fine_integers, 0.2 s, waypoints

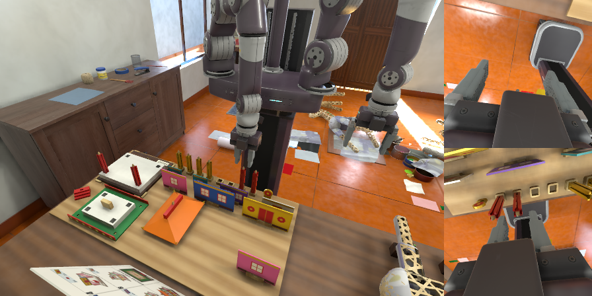R 290 17 890, 0 0 -100, -1 -100 0, 37. L 165 375 983, 1 1 -100, 0 -100 -1, 94. Base. Camera 889 198 1384, -75 -33 -58, -41 91 1
29007,1745,88951,-31388,121,-39,3698,16474,37540,98290,-31340,18,-123,9400,0,0,0

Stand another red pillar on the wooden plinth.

29021,1760,88925,-31359,104,-25,3698,16485,37556,98281,-31344,18,-121,9400,0,5,3
